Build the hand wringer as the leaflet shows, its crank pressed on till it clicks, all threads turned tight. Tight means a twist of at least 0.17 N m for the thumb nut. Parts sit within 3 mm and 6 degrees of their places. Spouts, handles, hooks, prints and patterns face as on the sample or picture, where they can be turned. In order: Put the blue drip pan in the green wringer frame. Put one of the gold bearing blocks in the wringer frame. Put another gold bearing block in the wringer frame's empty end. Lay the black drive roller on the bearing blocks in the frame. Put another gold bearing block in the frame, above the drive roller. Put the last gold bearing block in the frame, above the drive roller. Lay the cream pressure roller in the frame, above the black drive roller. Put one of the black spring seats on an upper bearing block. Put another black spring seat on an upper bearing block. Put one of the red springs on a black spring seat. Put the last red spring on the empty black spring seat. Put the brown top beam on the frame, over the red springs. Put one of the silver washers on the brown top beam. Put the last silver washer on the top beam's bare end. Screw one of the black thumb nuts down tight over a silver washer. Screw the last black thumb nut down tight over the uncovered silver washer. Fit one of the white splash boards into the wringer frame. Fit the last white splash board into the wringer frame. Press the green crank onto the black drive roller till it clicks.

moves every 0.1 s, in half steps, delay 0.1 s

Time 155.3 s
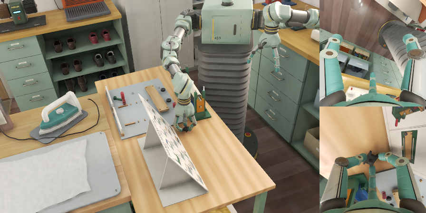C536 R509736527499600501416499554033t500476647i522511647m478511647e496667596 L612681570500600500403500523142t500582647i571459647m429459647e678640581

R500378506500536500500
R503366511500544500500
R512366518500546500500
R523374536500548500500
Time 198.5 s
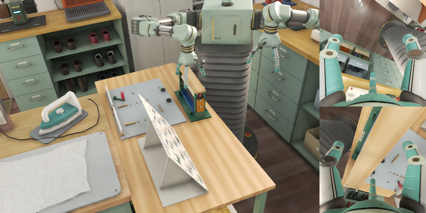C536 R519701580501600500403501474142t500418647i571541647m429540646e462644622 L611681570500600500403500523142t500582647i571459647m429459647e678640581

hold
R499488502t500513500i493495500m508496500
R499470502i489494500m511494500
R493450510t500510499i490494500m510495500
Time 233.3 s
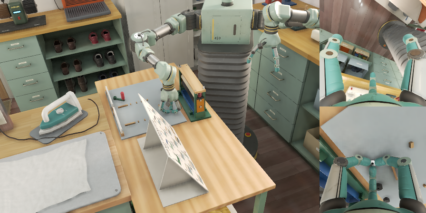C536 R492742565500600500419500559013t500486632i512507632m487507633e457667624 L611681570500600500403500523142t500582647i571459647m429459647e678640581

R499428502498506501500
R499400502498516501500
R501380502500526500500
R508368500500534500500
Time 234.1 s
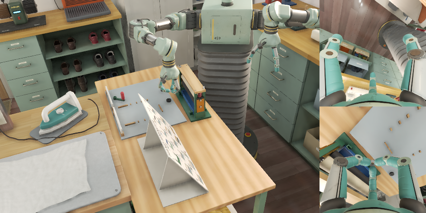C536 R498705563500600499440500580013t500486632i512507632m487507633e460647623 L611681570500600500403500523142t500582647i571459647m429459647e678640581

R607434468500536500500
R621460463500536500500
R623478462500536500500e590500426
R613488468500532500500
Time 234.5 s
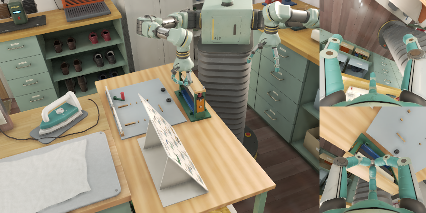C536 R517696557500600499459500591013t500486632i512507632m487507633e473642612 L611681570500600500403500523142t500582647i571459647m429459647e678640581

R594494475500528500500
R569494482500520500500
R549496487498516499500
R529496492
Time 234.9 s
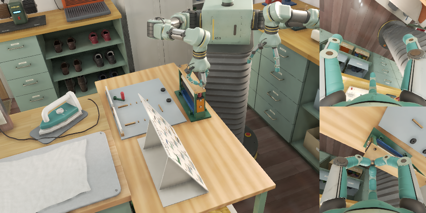C536 R531696552499600500473500596013t500486632i512507632m487507633e484642605 L612681570500600500403500523142t500582647i571459647m429459647e678640581

R518496497498506499500
hold
hold
R499498502
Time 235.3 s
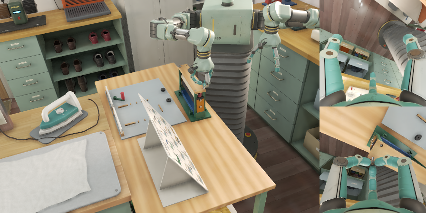C536 R534695551499600499476501597013t500486632i512507632m487507633e486642603 L612681570500600500403500523142t500582647i571459647m429459647e678640581

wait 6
R497498503
hold
hold
hold
R498504506501500498500
R498508506
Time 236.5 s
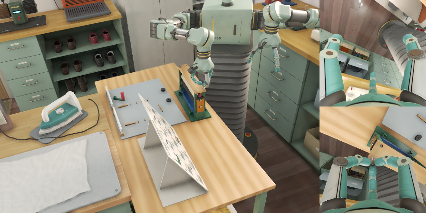C536 R534696551499600499475501597013t500486632i512507632m487507633e486643603 L612681570500600500403500523142t500582647i571459647m429459647e678640581

R498514506
R497514503501500498500
R499516504
R499516504
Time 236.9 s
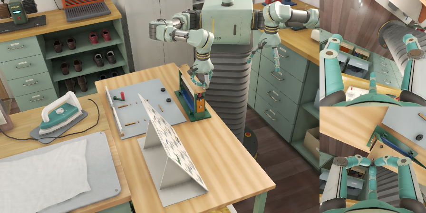C536 R534698552501600500476500597013t500486632i512507632m487507633e485645603 L612681570500600500403500523142t500582647i571459647m429459647e678640581

R499514504
R497508503
hold
R499500504
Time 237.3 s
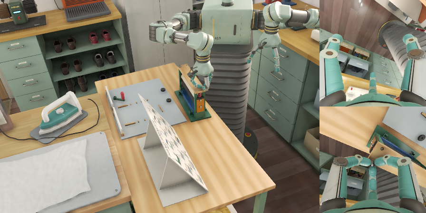C536 R534701552501600500475500597013t500486632i512507632m487507633e485646603 L612681570500600500403500523142t500582647i571459647m429459647e678640581

hold
hold
Rt500502499i498499499m502499499
Rt500501500i499500500m501500500
Rt500498500i501501500m499501500
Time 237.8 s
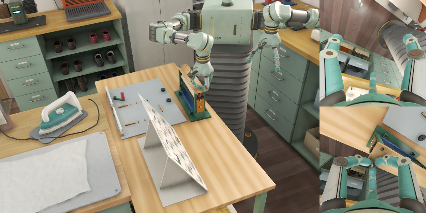C536 R534701552501600500476500597013t500486633i512507632m487507633e485646603 L612681570500600500403500523142t500582647i571459647m429459647e678640581

Rt500497500i503502500m497502500
Rt500495500i505502500m496502500
Rt500495500i505503500m496502500
Rt500497500
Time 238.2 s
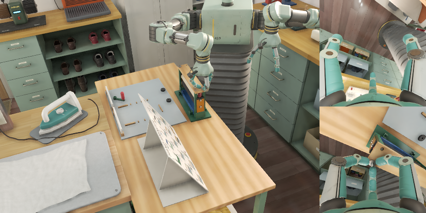C536 R534701552501600500476500597021t500481633i516509632m484509633e485646603 L612681570500600500403500523142t500582647i571459647m429459647e678640581

hold
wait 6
R499490504
R499482504
R499470502
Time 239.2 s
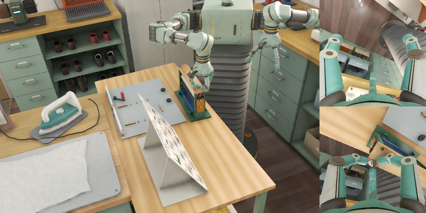C536 R533700552501600500476500597024t500480633i518510632m483510633e485645603 L612681570500600500403500523142t500582647i571459647m429459647e678640581

R499462502
R499460502
R499464504
R499470504
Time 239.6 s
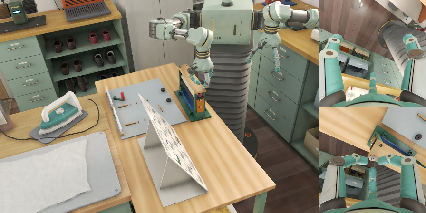C536 R534694552501600500476500597024t500480633i518510632m483510633e486641604 L612681570500600500403500523142t500582647i571459647m429459647e678640581

R499478504
R499484504
hold
hold
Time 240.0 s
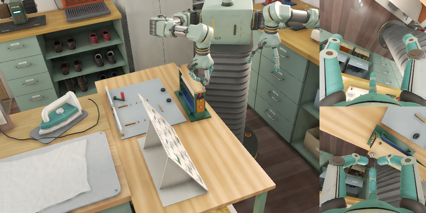C536 R534691552501600500475500597024t500480633i518510632m483510633e486639604 L612681570500600500403500523142t500582647i571459647m429459647e678640581

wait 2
Rt500493506i506504506m493504506
Rt500478513i523513515m477513515
Rt500453515i538522515m462522515
Rt500452509i545526508m455526508
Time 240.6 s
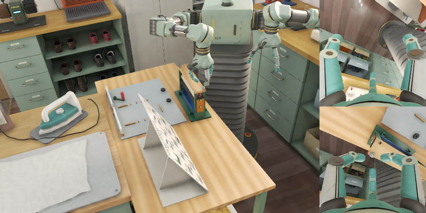C536 R534691552501600500476500597071t500457646i537522647m463522647e486639604 L612681570500600500403500523142t500582647i571459647m429459647e678640581

Rt500463501i531517501m469518501
Rt500480497i518510497m482511497
hold
hold
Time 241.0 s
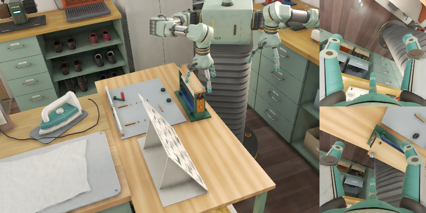C536 R534691552501600500476500597142t500419647i569540647m431540648e486639604 L612681570500600500403500523142t500582647i571459647m429459647e678640581

hold
R487496517500494500500t500506500i497498500m503498499
R474496534500486500500t500514500i490494500m510494499
R455496558500476500500i490494500
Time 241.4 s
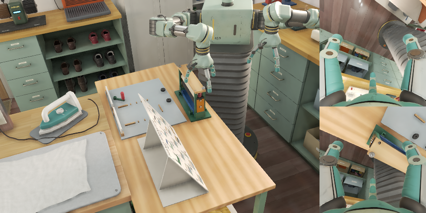C536 R532691554501600500473500596136t500425647i566538647m434538647e484639606 L612681570500600500403500523142t500582647i571459647m429459647e678640581

R441496577500468500500t500509500i491495500m509494500
R426496593500462500500t500506500i491495500m510494500
R419496604500458500500i491495500m511494500
R415496609500456500500t500505500i491495500m510494500
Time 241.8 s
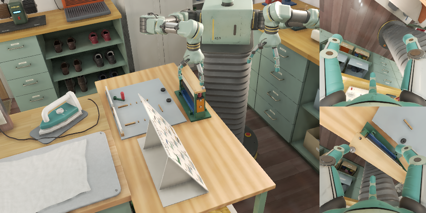C536 R520691568501600500453501588110t500435647i554531647m447531647e469639617 L611681570500600500403500523142t500582647i571459647m429459647e678640581

R415496611502454501500t500506500i491495500m510494500
R415496611502454501500t500507500i491495500m510494500
R415496611502454501500t500508500i490495500m510494500
R417496610500456500500t500508500i490495500m510494500
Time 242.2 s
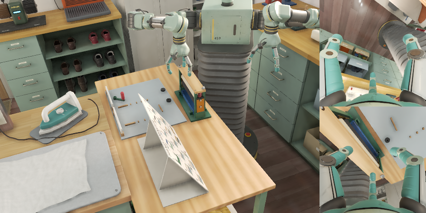C536 R505690587500600500430501572088t500443647i543525647m459524647e454639635 L611681570500600500403500523142t500582647i571459647m429459647e678640581

R417498610500456500500t500509500i490494500m510494500
R418510608500456500500t500508500i490494500m510494500
R421528604501454502500t500510500i489493500m511494500
R431558591501454502500t500512500i489493500m510494500
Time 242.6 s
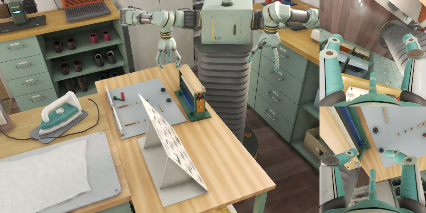C536 R491692605501600499414501551062t500454647i532518647m470517647e443643657 L611681570500600500403500523142t500582647i571459647m429459647e678640581

R446586574501454502500t500512500i495497500m505497500
R466610548502454501500t500513500i495497500m504498500
R482622528502456501500t500504499i497498499m502499499
R492614512500460500500t500509497i485492495m513493495
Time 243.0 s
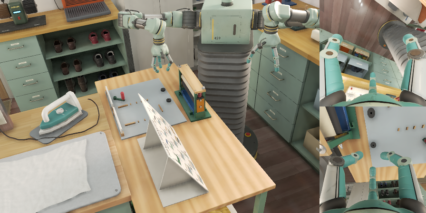C536 R483710615500600500403500525042t500468647i524514647m476514647e438653669 L611681570500600500403500523142t500582647i571459647m429459647e678640581

R498596506500466500500t500504500i499499500m501500500
R501570502498474499500t500506499i493496498m506496498
R503550503499482502500t500514495i486492492m514492493
R503532503499490502500t500501501i504503501m496502502
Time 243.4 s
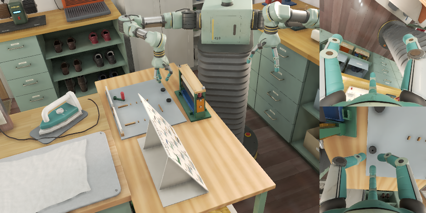C536 R482724616500600500400500508022t500476645i515508644m485508643e437658670 L611681570500600500403500523142t500582647i571459647m429459647e678640581

R502518501500494500500t500497502m492505503
R502508501i512507505
hold
hold
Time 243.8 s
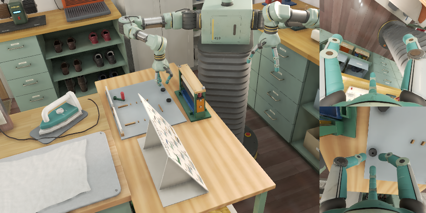C536 R483727616500600500400500505036t500474646i522513646m478513646e437659669 L611681570500600500403500523142t500582647i571459647m429459647e678640581

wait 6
R504498501
R504498499
hold
hold
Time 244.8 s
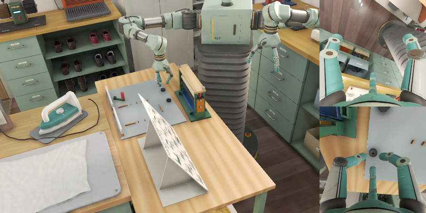C536 R483727616500600500400500505037t500474647i523513646m478513646e437659669 L611681570500600500403500523142t500582647i571459647m429459647e678640581

hold
hold
R501508502
R499522502
R499538502
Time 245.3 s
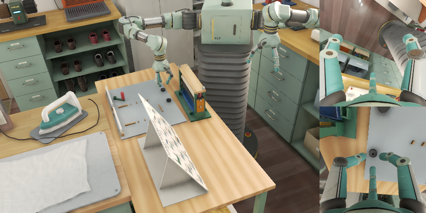C536 R483729616500600500400500505037t500474647i523513646m478513646e437660668 L611681570500600500403500523142t500582647i571459647m429459647e678640581

R499544502499498502500
R501540502
R501532502
R502522501
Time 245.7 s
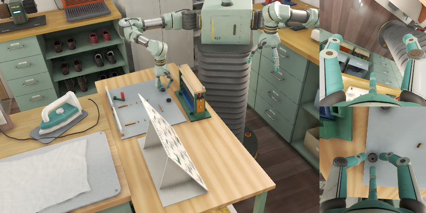C536 R483736616500600500400500504037t500474647i523513646m478513646e438663667 L611681570500600500403500523142t500582647i571459647m429459647e678640581

R502514501
hold
hold
hold
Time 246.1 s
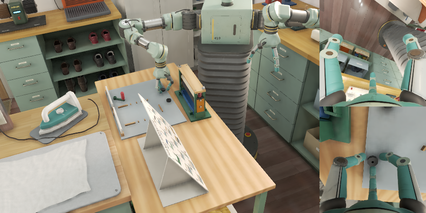C536 R483738615500600500400500504037t500474647i523513646m478513646e438663667 L611681570500600500403500523142t500582647i571459647m429459647e678640581

Rt500504500i497498500m503498500
Rt500505500i496498500m504498500
Rt500505500i496498500m504498500
Rt500505500i496497500m504498500
Rt500505500i496497500m504498500
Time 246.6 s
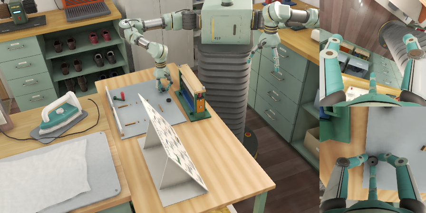C536 R483738615500600500400500504027t500479647i519511647m481511646e438663667 L611681570500600500403500523142t500582647i571459647m429459647e678640581

Rt500505500i496497500m504497500
Rt500501500i499499500m501499500
Rt500504498i495497497m505497497
R501498502t500507496i490495495m509494495
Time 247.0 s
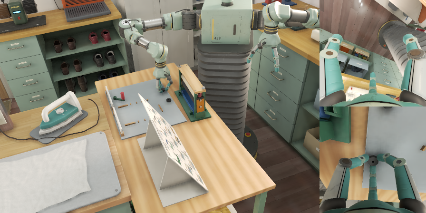C536 R483738615500600500400500504024t500481647i517510647m483511647e438663667 L611681570500600500403500523142t500582647i571459647m429459647e678640581

Rt500509495i488494494m511493494
hold
Rt500508497
hold
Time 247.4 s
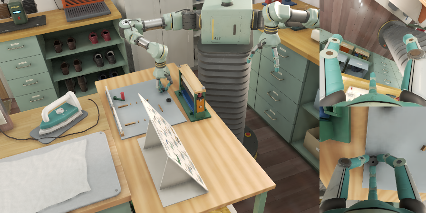C536 R483738615500600500400500504022t500482646i516510646m483510646e438663667 L611681570500600500403500523142t500582647i571459647m429459647e678640581

Ri489493494
hold
hold
R501488502
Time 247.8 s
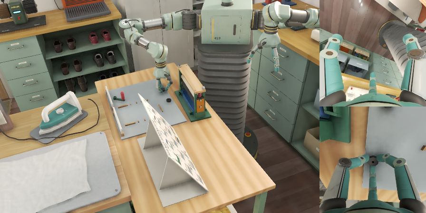C536 R483738615500600500400500504022t500482646i516509646m483510646e438663667 L611681570500600500403500523142t500582647i571459647m429459647e678640581

R501476502
R502456501498498499500
R504442501500492500500
R508436500500480500500
